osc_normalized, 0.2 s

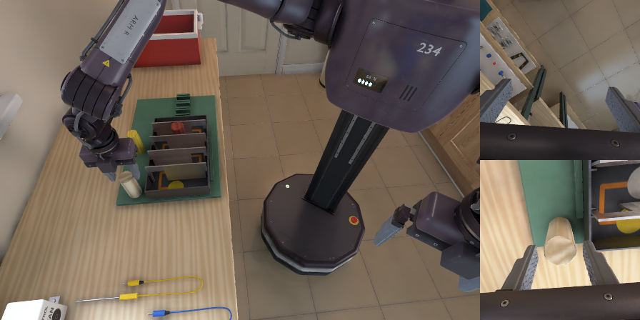R 535 -476 925, 0 0 -100, -61 79 0, 52. L 451 149 1107, 0 0 -100, 0 100 0, 110. Base. Camera 690 -22 1500, -50 -31 -80, -54 84 1

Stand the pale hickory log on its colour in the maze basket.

[-0.002, 0.000, -0.121, 0.000, 0.000, 0.000, 0.05, 0.000, 0.000, 0.000, 0.000, 0.000, 0.000, -1.00, 0.000, 0.000, 0.000]
